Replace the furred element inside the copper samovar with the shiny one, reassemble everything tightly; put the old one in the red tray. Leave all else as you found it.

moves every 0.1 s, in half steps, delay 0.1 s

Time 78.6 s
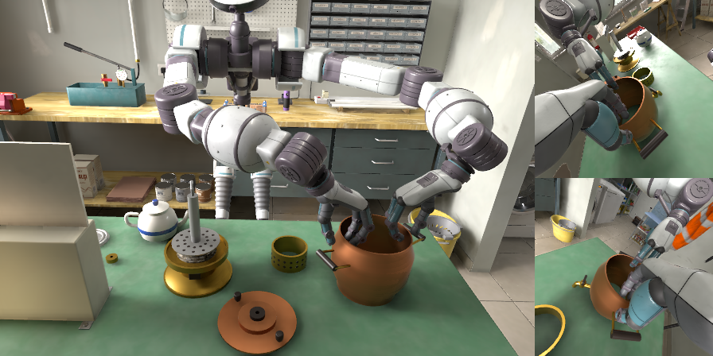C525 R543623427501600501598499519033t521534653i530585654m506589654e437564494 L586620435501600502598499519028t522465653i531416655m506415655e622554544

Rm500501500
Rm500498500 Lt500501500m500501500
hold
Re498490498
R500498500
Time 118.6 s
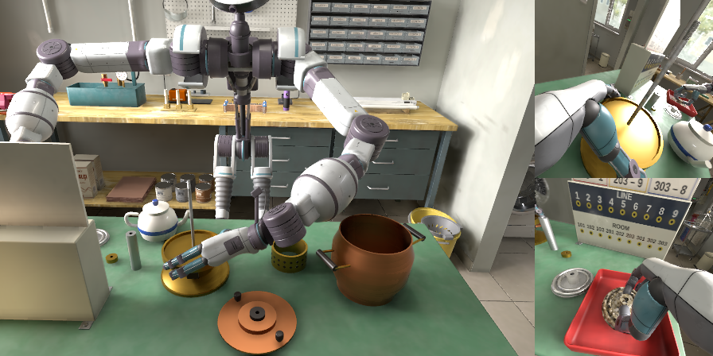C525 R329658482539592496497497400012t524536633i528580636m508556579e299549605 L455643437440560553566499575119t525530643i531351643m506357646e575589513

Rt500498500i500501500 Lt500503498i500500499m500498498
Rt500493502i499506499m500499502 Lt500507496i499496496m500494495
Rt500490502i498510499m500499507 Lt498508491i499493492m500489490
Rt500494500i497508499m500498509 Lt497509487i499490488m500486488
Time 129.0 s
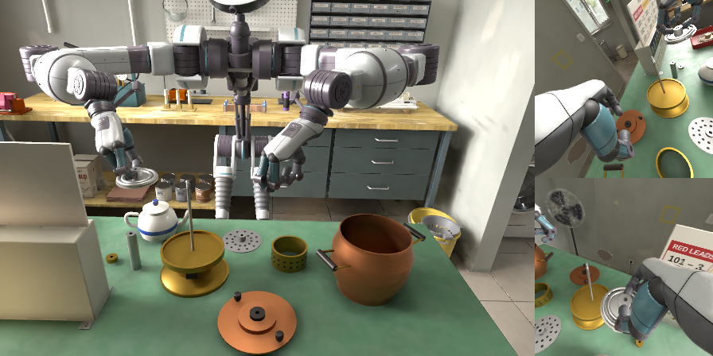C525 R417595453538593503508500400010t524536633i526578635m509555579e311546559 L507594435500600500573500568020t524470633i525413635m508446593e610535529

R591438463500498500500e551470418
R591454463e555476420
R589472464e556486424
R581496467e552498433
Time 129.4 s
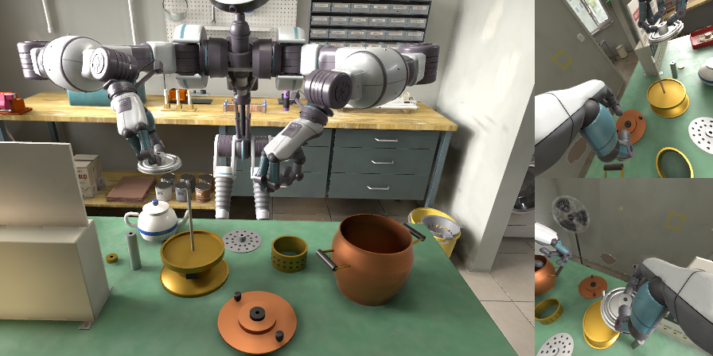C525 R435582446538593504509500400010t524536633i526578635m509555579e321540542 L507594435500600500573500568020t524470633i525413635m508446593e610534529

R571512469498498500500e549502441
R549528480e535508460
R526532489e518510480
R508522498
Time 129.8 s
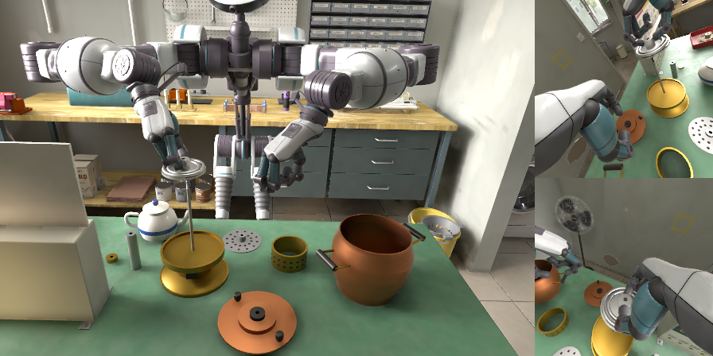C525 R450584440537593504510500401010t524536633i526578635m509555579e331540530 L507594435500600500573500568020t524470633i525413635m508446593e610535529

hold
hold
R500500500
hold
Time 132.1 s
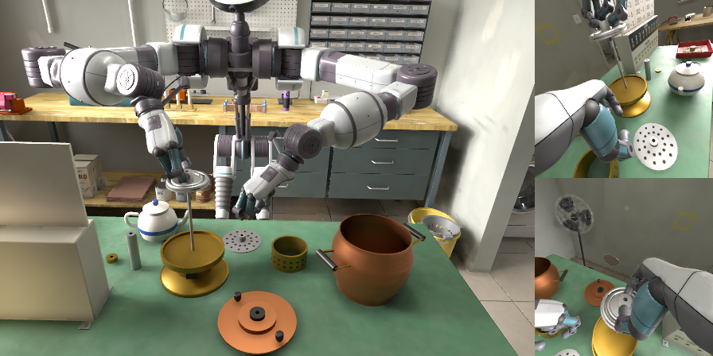C525 R451591439538592503510499401010t524536633i526578635m509555579e331543529 L488632466479596517564501577020t524470633i525413635m508446593e613553532

L467576551510494510500e495552503
L476560535505496507500
L486546523503498505500
L494526511
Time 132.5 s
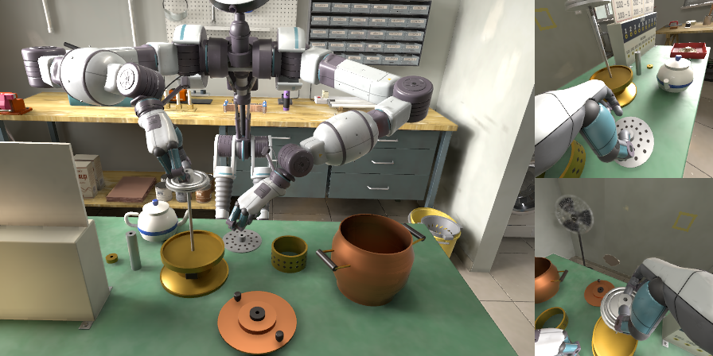C525 R451591439538592503510499401010t524536633i526578635m509555579e331543529 L481647476471593522561500579020t524470633i525413635m508446593e612563532

hold
hold
hold
hold
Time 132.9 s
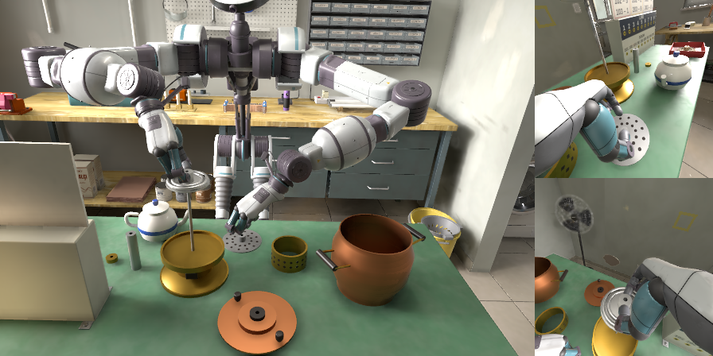C525 R451591439538592503510499401010t524536633i526578635m509555579e332543529 L480650478470593522561500580020t524470633i525413635m508446593e611565533

hold
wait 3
R500518502 L502520500
R500540500 L504538497
R500564500 L502548498
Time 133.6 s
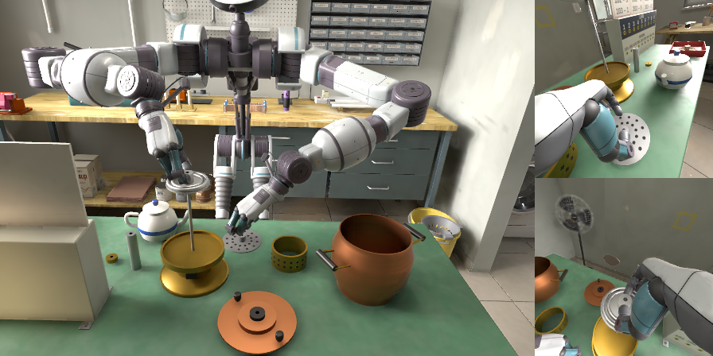C525 R451593439538592503510500401010t524536633i526578635m509555579e331544529 L481652478470593522561500580020t524470633i525413635m508446593e611566533

R500574498e500530500 L501540496
R500580500e502530500 L500532500e493512495
R500580502e502532500 L500522502
R500578502e504534499 L500510500
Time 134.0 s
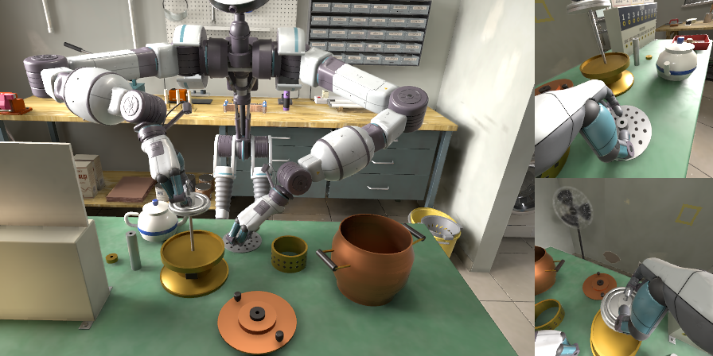C525 R451608439538592504510500401010t524536633i526578635m509555579e332550529 L481660477470593523561500579020t524470633i525413635m508446593e610570532

R500582500e506538499
R500580500e506538499
R500578500e508536498
R500578500e508536498
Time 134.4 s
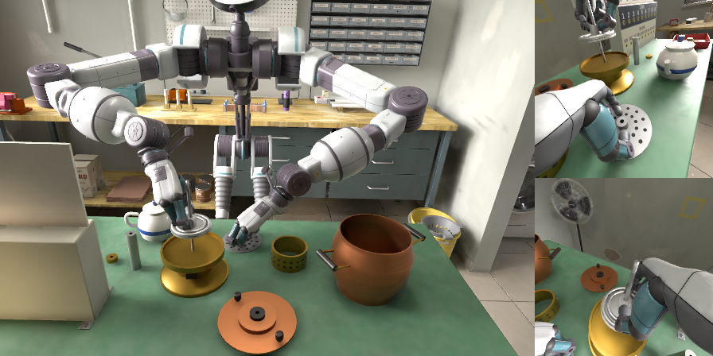C525 R451624439538592504510500401010t524536633i526578635m509555579e333557529 L481661477470593522561500580020t524470633i525413635m508446593e610571532

R502570500e508534498
R500556500
R500538500
R500522500
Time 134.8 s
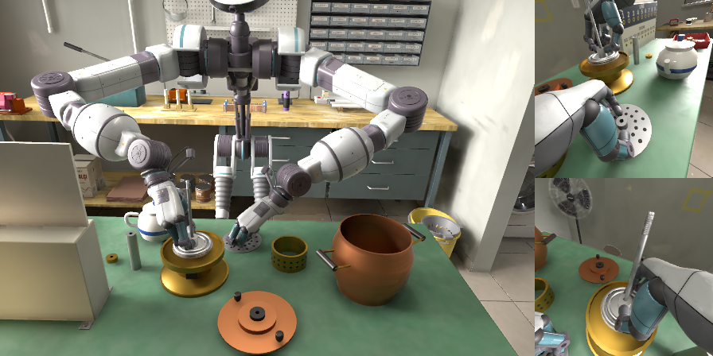C525 R451638439538592504510500401010t524536633i526578635m509555579e334564529 L481661477470593523561500580020t524470633i525413635m508446593e610571532

R500516502
R500510500
Rt500507498i502490496m500501499
hold
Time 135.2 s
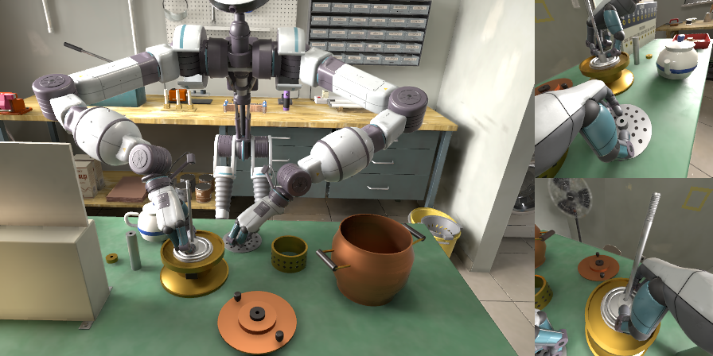C525 R451640439538592503510499401010t524536633i526578635m509555579e335566529 L481661477470593522561500580020t524470633i525413635m508446593e610571532

hold
Rt500504499i500495498 Lt500497500i500503500
Rt501500500i499500500m500499501 Lt500495500i500505500
Ri500501500
Rt500499500 Li500505500
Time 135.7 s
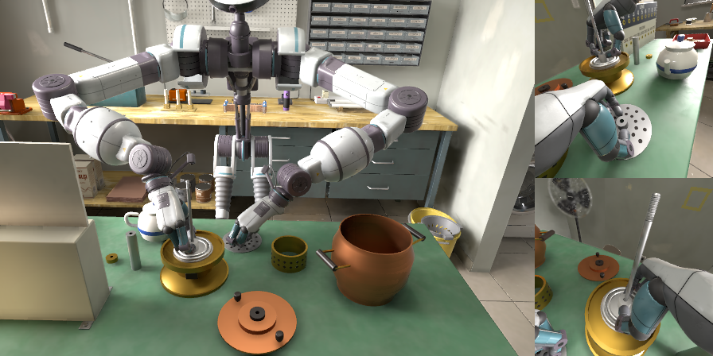C525 R451640439538592503510499401011t524535633i526578636m508556579e335566529 L481661477470593522561500580017t524468633i525416635m508446593e610571532

Ri500501500 Li500505500
Rt500498500 Lt500499500i501505500
Rt500494500i499505499 Lt500498500i501505500
Rt500490500i499511499m500499506 Lt500497500i500505500
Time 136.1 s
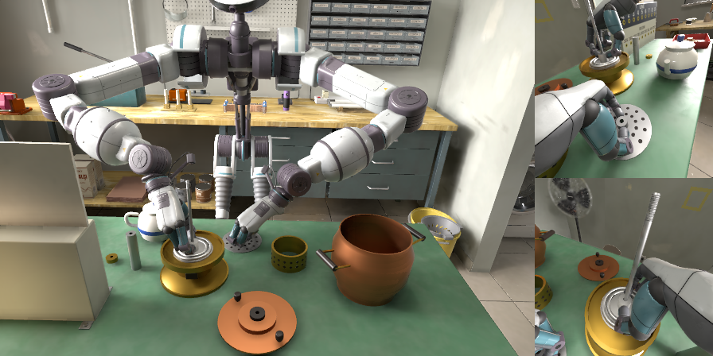C525 R451640439538592503510500401013t524534633i526580636m508555579e334566529 L481661477470593522561500580011t524465633i526422635m508446593e610571532

Rt500493500i499508499m500500507 Lt500501500i499500500
Rt500498500m500500507 Lt500498499i500502499m500500498
Rt500502500m500500507 Lt501495497i501505497m500501496
Rm500500506 Lt501492497i501507496
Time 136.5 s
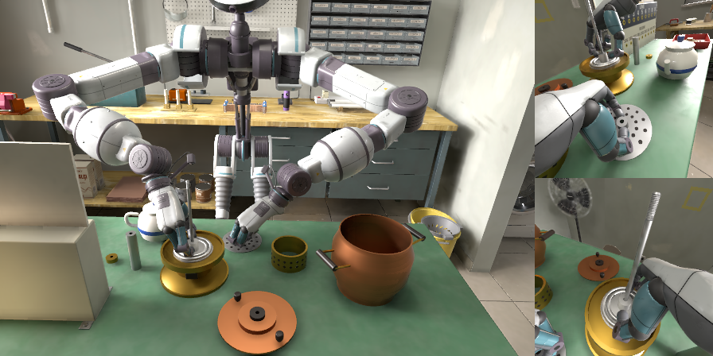C525 R451640439538592504510500401026t524525633i525589635m508555586e335566529 L481661477470593522561500580009t524464633i526423635m508446593e610571532

R500490500 Lm500500496
R500474500m500500502 Lt501492498i502508497m500500496
R498458500 Lm500500496
R493452505500500502500e491470504 Li501508497m500500496
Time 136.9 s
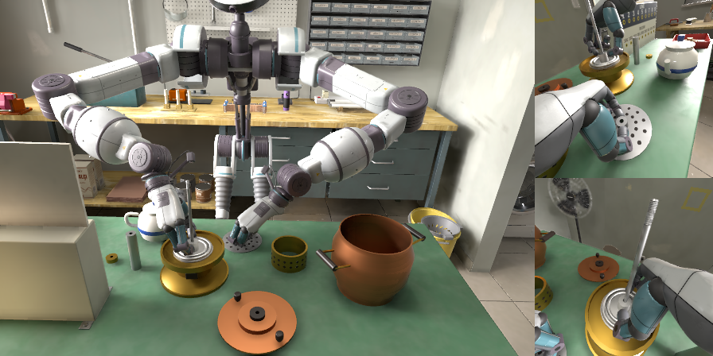C525 R451638439538592503510499401024t524527633i525589635m508555592e334565529 L481661477470593523561500580007t524462633i527425635m509446588e610571532

R478448513499498506500e482462512 Lm500500496
R461442520498494511500e470456524 L500498500
R442442528498492513500e460456536 L500496500m500500496
R433438532499490515500e458456543 L498490500
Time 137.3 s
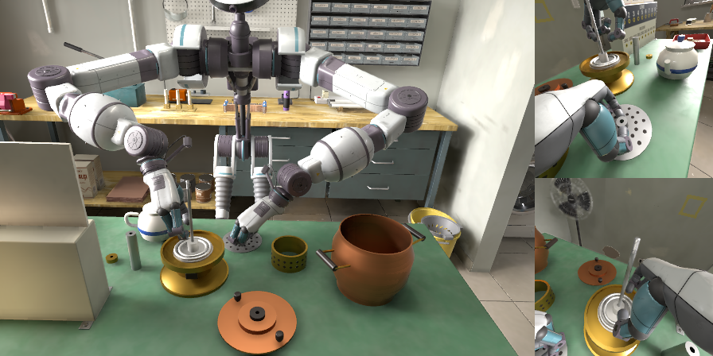C525 R446628441534594503512499401024t524528633i525589635m508554592e331559531 L481661477470593523561500580006t524462633i527425635m509446583e610570532

R427440535497490517500e455456550 L498482500
R425440535497490517500e456458554 L500472500m500498498
R424444538497490517500e458462557 L497454496
R422444538498490519500e461466559 L492428489
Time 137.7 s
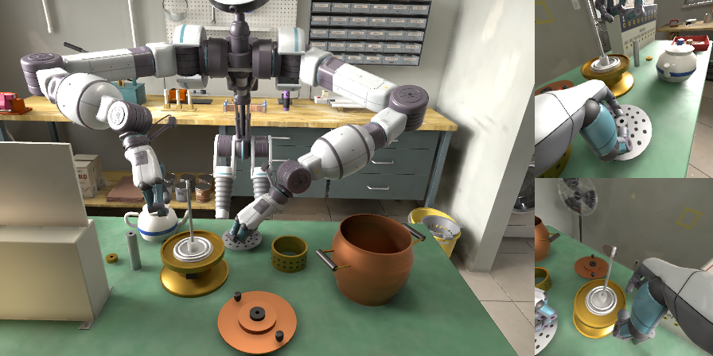C525 R432616448524597503518498402024t524528633i525589635m508554592e321550541 L481658477470593522561500580007t524462633i527425635m509445579e610569532

R422444538498490519500e465468558 L486406480500498500500
R420446538498490519500e464472562 L481398477
R422448536497490517500 L478396474
R427448535499490516500 L478392470
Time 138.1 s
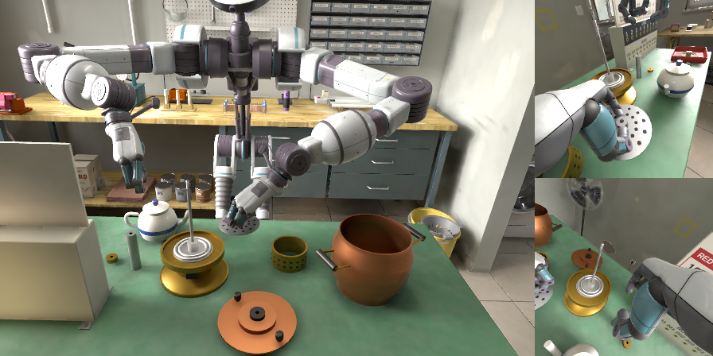C525 R416605456511599501525498403024t524528633i525589635m508554592e313544554 L478641474470593522560500580007t524462633i527425635m509444578e610561530

R438456529499492515500 L478392470502498500500e486446480
R455466521500494512500 L478392470e484444479
R472480512500496508500 L477390468500498500500e482444479
L475394466500498500500e477452478
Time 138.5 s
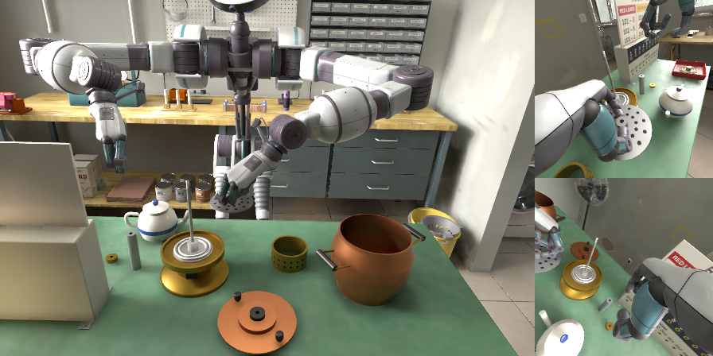C525 R402596462502600500531499405024t524528633i525589635m508554592e308541565 L474619468470593522559500581007t524462633i527425635m509444578e608550527

L472392463e475450476
R500500500 L469396459500498500500e468452474
L464406454e461458469
L459408447500498500500e452458465
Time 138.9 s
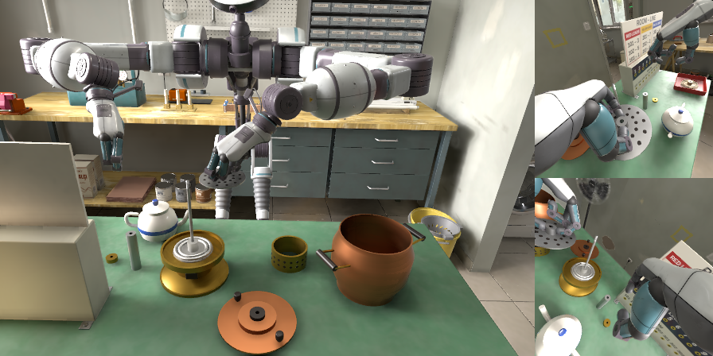C525 R401595462500600500532500405024t524528633i525589635m508554592e308541566 L469598461469593522558500582007t524462633i527425635m509444578e603541522

L454434444500498500500
L453458440
R500500498 L453486440
L455508438498498500500
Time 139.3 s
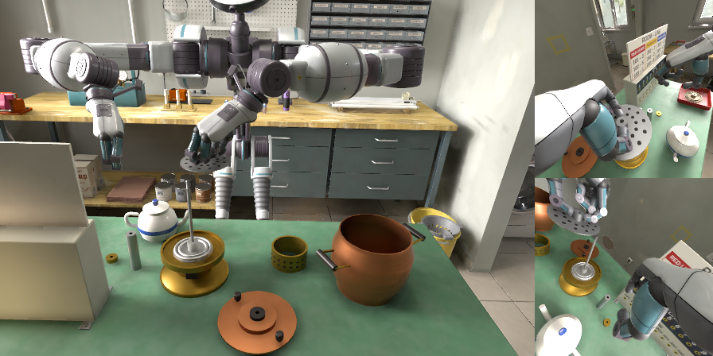C525 R401595463500600500532500405024t524528633i525589635m508554592e308541566 L459583450469593522557500582007t524462633i527425635m509444578e592535514

L461524449e449506469
L475532468e470512482
L489528486e488512492
hold
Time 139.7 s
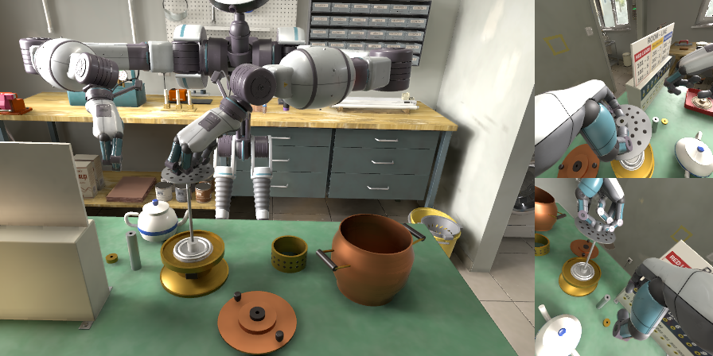C525 R401595462500600500532500405024t524528633i525589635m508554592e308540566 L452586439469593522557500582007t524462633i527425635m509444578e582536508

hold
L502498500
hold
hold
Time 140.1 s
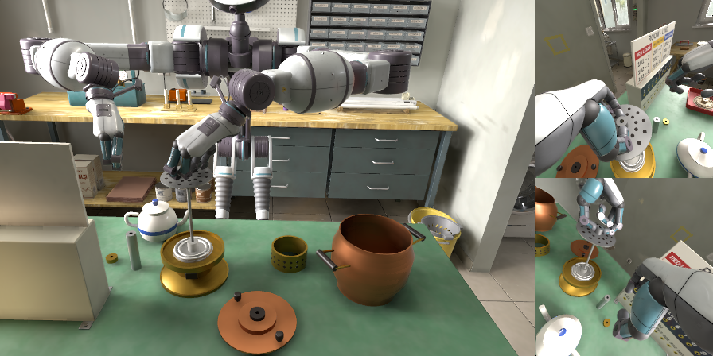C525 R401595462500600500532500405024t524528633i525589635m508554592e308541566 L452588439469593521556500583007t524462633i527425635m509444578e582537508

hold
Rt500495506i499509504m500502506
Rt500476516i500527506m498516528
Rt499453513i502550504m497557546
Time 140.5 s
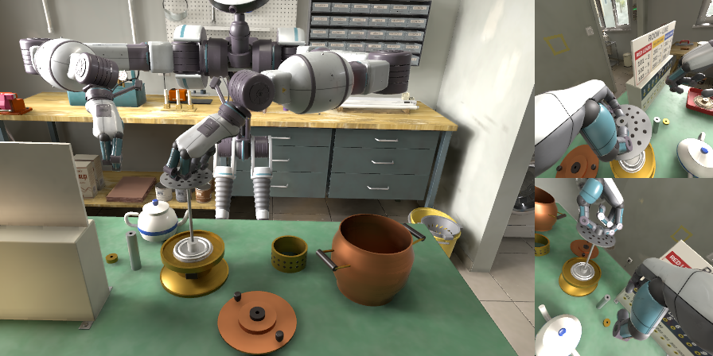C525 R401595462500600500532500405026t524526635i525591636m509555594e308541566 L451589439469593521556500583007t524462633i527425635m509444578e582538508

Rt495439493i505550496m497587534
Rt496453482i505542488m500580511
Rt498475483
Rt501492491m501524491
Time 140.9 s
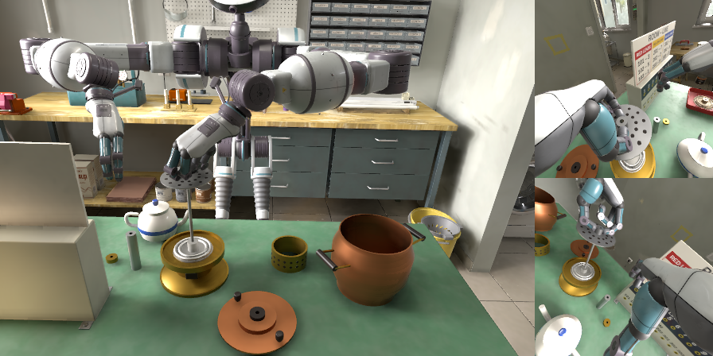C525 R401595462500600500532500405119t521464639i528650636m505637640e308541566 L451589439469593521556500583007t524462633i527425635m509444578e582538508

hold
R500502500t501501500i501499502m500502501
R504514491500496500500t500506504i501495505m500494507 L500504500
R510532480500490500500t500508508i500492508m500490510 L500508500500500502500
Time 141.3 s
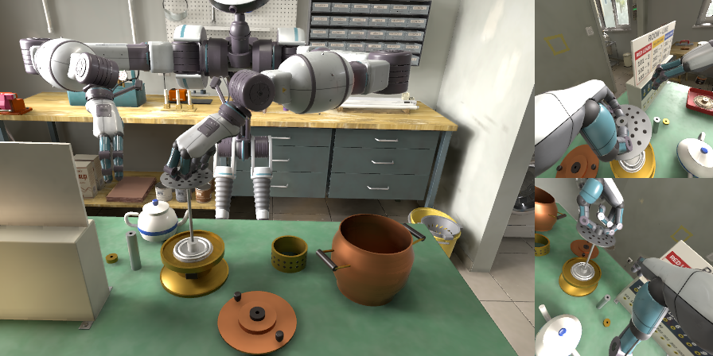C525 R401595462500600500532500405119t522456630i530659631m506659632e308541566 L451589439469593521556500583007t524462633i527425635m509444578e582538508

R518554466500484500500t500511509i500490509m500489509 L500512500
R526568456500480500500t500511509i500489510m500489509 L502512500
R527578450500478500500t500510507i500488509m500489508e526516448 L500510500
R527580450500478500500t500507505i500488508m500489508e525516450 L500510500
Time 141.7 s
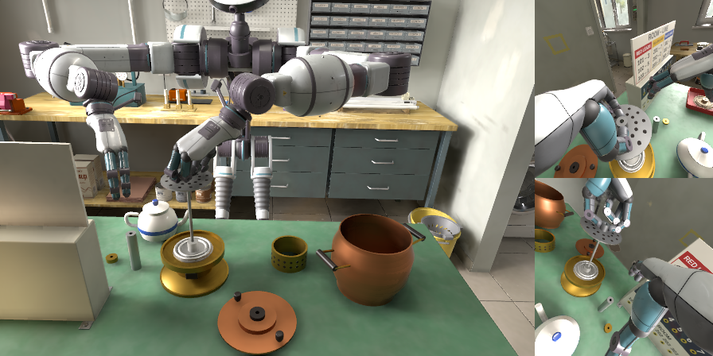C525 R404604456500600500541500409119t522467640i530649641m506646644e311544560 L452590439468592521556501583007t524462633i527425635m509444578e582539508

R525578454500480498500t500504503i500489507m500489507e527520452 L498508500
R523578461500482498500t500503502i500489507m500489505e526526456 L500510500
R516560470498486498500t500503501i500489505m500489502e518520470 L500502500
R509546482498492500500t500505503i500489504m500489501
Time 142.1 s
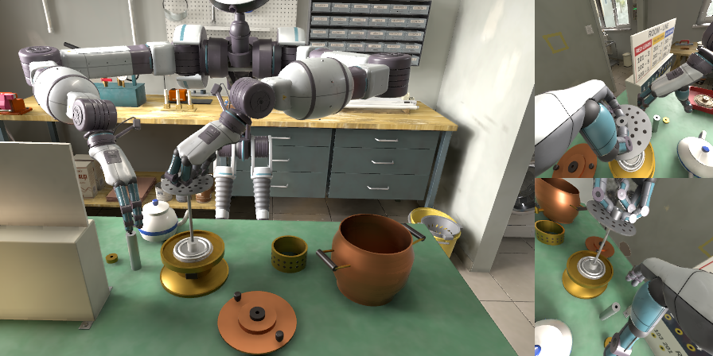C525 R409620447500600501554501416119t522476646i530635651m506632654e316547549 L451592439468592521556501583007t524462633i527425635m509444578e582540508

R505522493t500507504i500489501m500489500
Rt500510505i500491500m499489500
Rt500511504i500492500m499489500
Rt500511503i500492500m500489500
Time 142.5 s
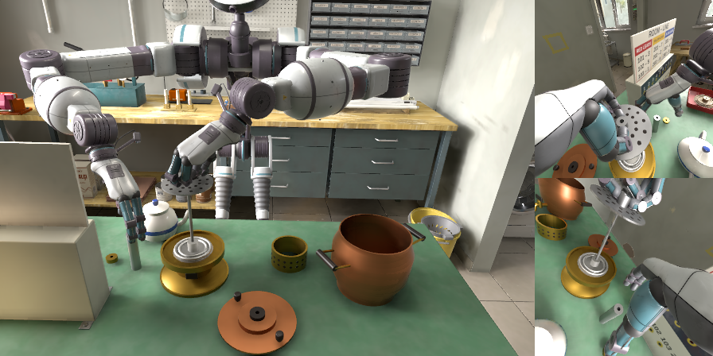C525 R411626444500600500557500418115t521483651i530619654m506618654e318549546 L452592439468592521556501583007t524462633i527425635m509444578e582540508

Rt500510501i500490500m500489500
R500502500t500509500i500489500m500489500
Rt500509500i500490500m500489500
Rt500509500i500490500m500489500
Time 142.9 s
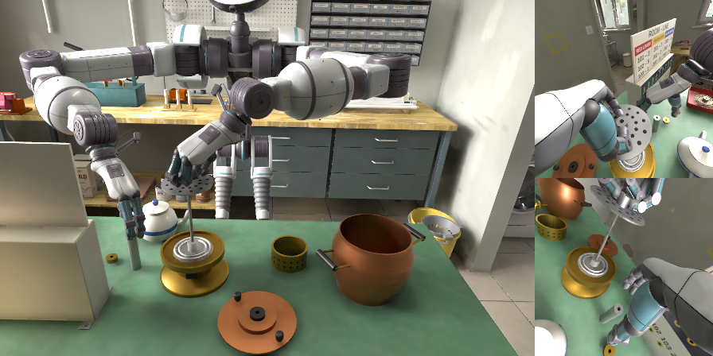C525 R411626445500600500557500418089t522497653i530608654m506604654e318550547 L452593439468592521556501583007t524462633i527425635m509444578e582540508

Rt500510500i500489500m500489500
Rt500511500i500489500m500495500
Rt500511500i500495500m500496500
Rt500512500i500495500m500498500
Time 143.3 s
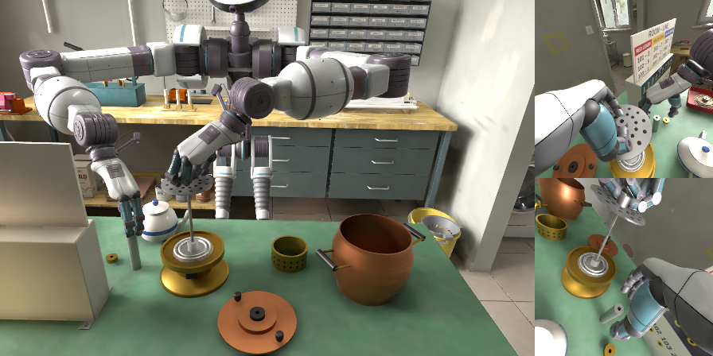C525 R411627445500600500557500418064t522509653i530594655m506591654e318550547 L452593439468592521556501583007t524462633i527425635m509444578e582540508

Rt500512500i500496500m500498500
Rt500512500
Rt500502500i500497500m500498500
Rt500499500i500499500m500499500
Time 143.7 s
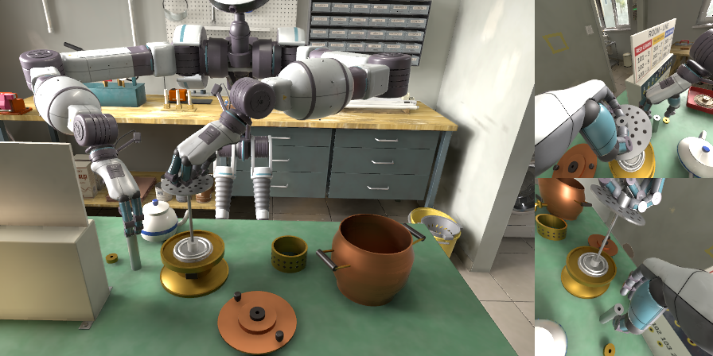C525 R411627445500600500557500418045t522523653i530589655m506589654e318550547 L452593439468592521556501583007t524462633i527425635m509444578e582540508

Rt500501500
R500506500t500504500i500499500 L500508500
R500524500t500509499i500496499m500498499 L500526500498500500500
R500546502t500502500i500501500m500501500 L500548500
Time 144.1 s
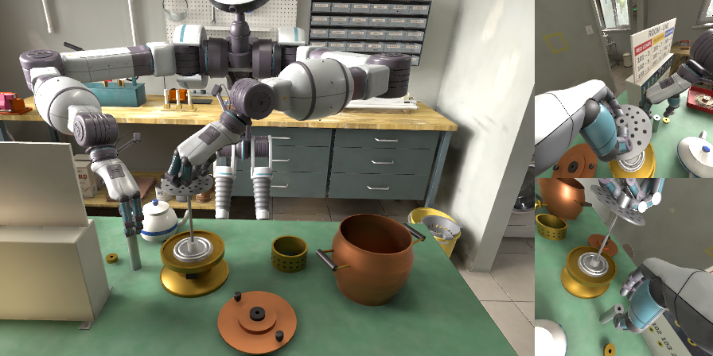C525 R411627445500600500557500418041t522526653i530587655m506588654e318550547 L451594439468592521556501583007t524462633i527425635m509444578e582540508

R500564502 L500566500e500528500
R500566502 L500580500e498532498
R500554500 L500582500e498536498
R500540500 L500582502e496540499
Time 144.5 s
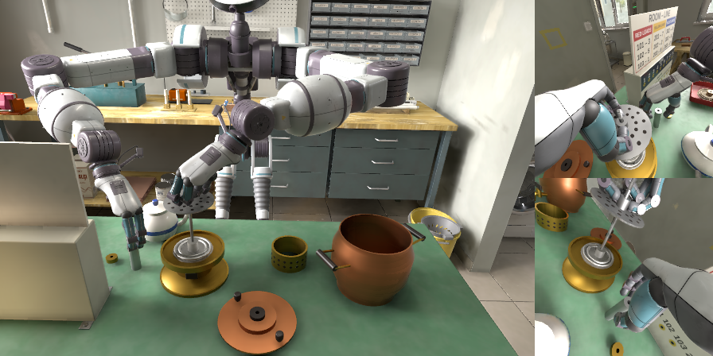C525 R411639445500600500557500418041t522528653i530588654m506589654e319554546 L451607439468592520556501583007t524462633i527425635m509444578e582546507

R500524500 L500578500e494540499
R500518500 L500576500e494538499
L500580502e494540499
L500568500e494534501
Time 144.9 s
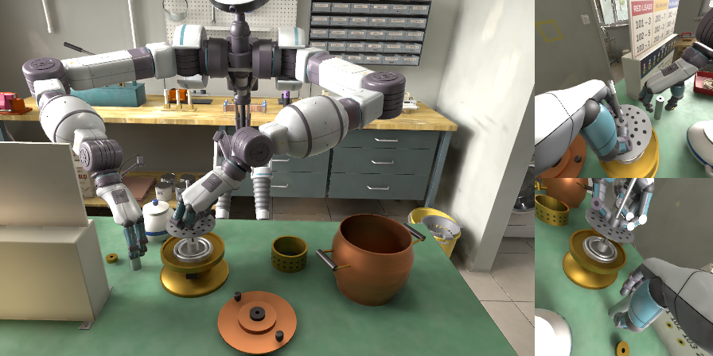C525 R411645445500600500557500418041t522527653i530588655m506589654e320556545 L452624439468592520557501582007t524462633i527425635m509444578e581554507

L500550500e494524501
L500532502
L500522502
L500514500
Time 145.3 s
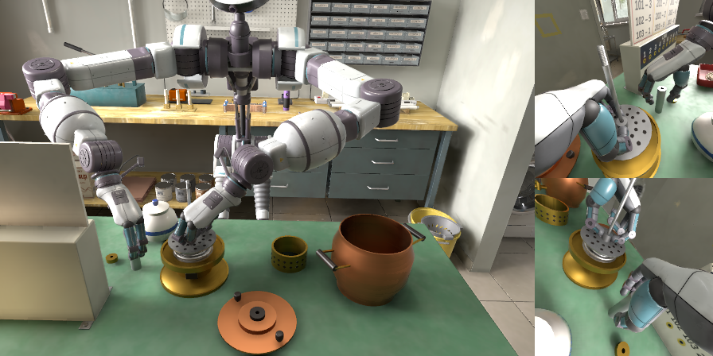C525 R411645445500600500557500418041t522527653i530588655m506589654e320556545 L452633439468592520556501583007t524462633i527425635m509444578e580559507

hold
hold
Rt500501500i500499500m500499500 Lt501494498i501507497
Rt500505500i500496500m500496500 Lt501498499i501503499
Ri500495500m500495500 Lt500501500i500499500
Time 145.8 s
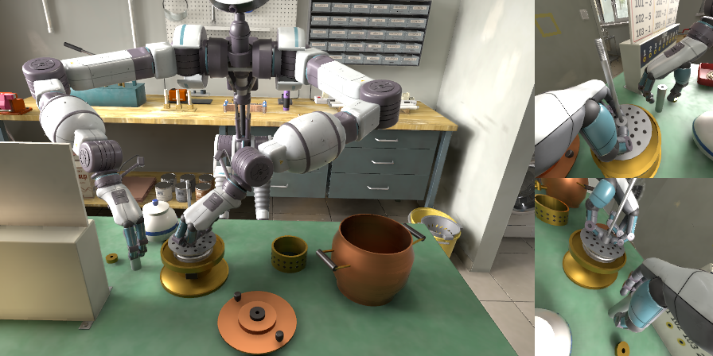C525 R411645445500600500557500418040t522528653i530588655m506588654e320556545 L452634439468593520556502583007t524462633i527425635m509444578e580561507

Rt500505500i500495500m500495500
Rt500504500i500495500m500495500 Lt500501500
Rt500504500i500495500m500495500 Lt500501500i500499500
Rt500504500i500495500m500495500 Lt500503500i500498500
